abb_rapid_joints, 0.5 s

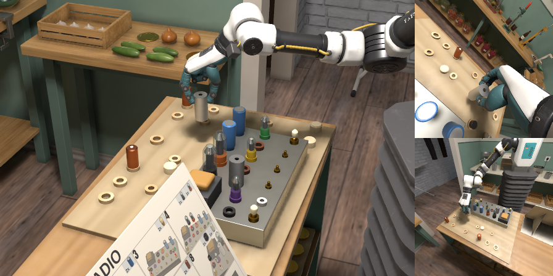R joints 4 45 99 35 -65 17, 471 -473 147, 0 -1 -100, 99 -17 0, 25, tips 15 26 124, 24 67 126, 6 66 125, -10 40 58, -21 40 53. Torso joints 458. Base. Camera 483 873 882, -2 -85 -53, -100 2 0
MoveAbsJ [4.4,44.8,98.6,34.6,-64.9,17.2], vmax, fine, tool0;
g_MoveTo 25.5;
Set_thumb [15.2,26.1,124.3];
Set_index [23.9,67.2,125.7];
Set_middle [6.0,66.0,125.1];
Set_ring [-9.5,40.0,58.2];
Set_little [-21.2,39.8,52.7];
Set_torso [458.2];
Set_base [0.0,0.0,0.0];

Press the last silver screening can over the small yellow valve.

MoveAbsJ [0.8,33.6,124.2,8.5,-95.0,46.7], vmax, fine, tool0;
g_MoveTo 10.5;
Set_thumb [17.0,44.1,119.2];
Set_index [22.9,57.2,122.7];
Set_middle [6.0,58.0,122.1];
Set_ring [-10.5,41.6,56.7];
Set_little [-21.5,41.8,50.8];
Set_base [0.0,0.1,0.0];
